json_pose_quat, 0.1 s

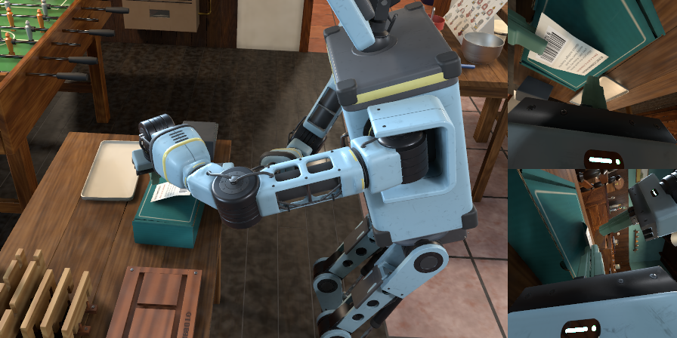R 500 7 114, 98 -6 -17, 17 -2 99, 0. L 596 7 132, 15 -33 -93, 90 44 -1, 0. Base. Camera 348 1144 1002, -1 -81 -59, -100 -2 4
{"right": {"position": [0.500, 0.007, 0.114], "rotation": [0.468, 0.560, 0.519, 0.445], "gripper": 0.000}, "left": {"position": [0.596, 0.007, 0.132], "rotation": [0.156, 0.519, 0.834, -0.104], "gripper": 0.000}, "base": [0.000, 0.000, 0.000]}

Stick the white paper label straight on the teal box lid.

{"right": {"position": [0.498, 0.007, 0.101], "rotation": [0.458, 0.569, 0.528, 0.434]}, "left": {"position": [0.597, -0.002, 0.113], "rotation": [0.158, 0.518, 0.834, -0.103]}}
